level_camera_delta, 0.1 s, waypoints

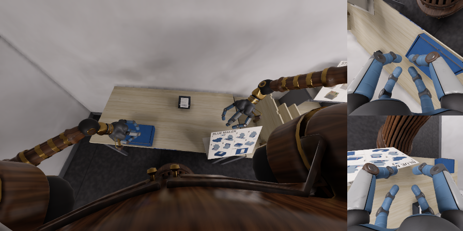R 374 698 344, -48 79 -37, -68 -7 73, 60, tips 0 -40 179, 40 0 179, 0 40 179, -40 0 179. L -253 731 285, 49 84 23, -26 40 -88, 31, tips 0 26 179, 25 0 178, 0 -25 178, -25 0 179. Base. Camera 1010, 0 87 49, 100 0 0

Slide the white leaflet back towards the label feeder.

R553507500496497495501t500501499i500501500m499500500r500500500 L500500500500502500501t500500501i500500500m500500500r500500500 B500500500
